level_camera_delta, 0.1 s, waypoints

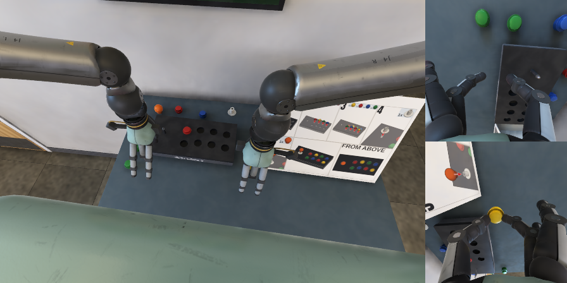R 118 574 244, -1 100 1, -14 0 -99, 19, tips 0 -19 145, 23 78 145, 0 17 146, -23 78 145. L -197 581 313, 0 100 0, 15 0 99, 37, tips 0 28 145, 23 -102 130, 0 -26 146, -23 -103 129. Base. Head 8 60. Camera 1481, 0 87 50, 100 0 0

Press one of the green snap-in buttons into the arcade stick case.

R424498523501500500485t500512495i500501499m500480491r500500500 L421513481500500500501t500501500i500500500m500500500r500501500 B501500500 E500499
